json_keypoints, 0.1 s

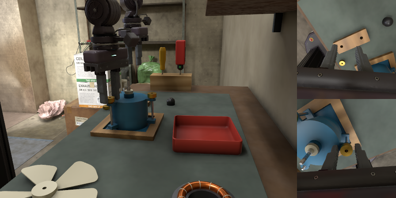R 426 -54 965, 0 0 -100, -37 -93 0, 33. L 408 245 1015, 1 0 -100, 86 -51 1, 36. Base. Camera 656 -604 1131, -22 93 -29, 98 22 -3
{"right": {"points": [425.8, -53.3, 1084.7, 436.1, -28.8, 964.7, 416.2, -78.3, 964.7]}, "left": {"points": [407.2, 245.6, 1134.7, 432.4, 231.0, 1014.9, 383.7, 259.7, 1014.5]}, "base": [0.0, 0.0, 0.000]}

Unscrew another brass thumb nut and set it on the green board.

{"right": {"points": [425.0, -54.4, 1085.1, 438.2, -30.3, 965.2, 413.6, -77.7, 964.9]}, "left": {"points": [407.3, 245.7, 1134.6, 432.4, 231.0, 1014.8, 383.7, 259.5, 1014.4]}, "base": [0.1, 0.0, 0.000]}
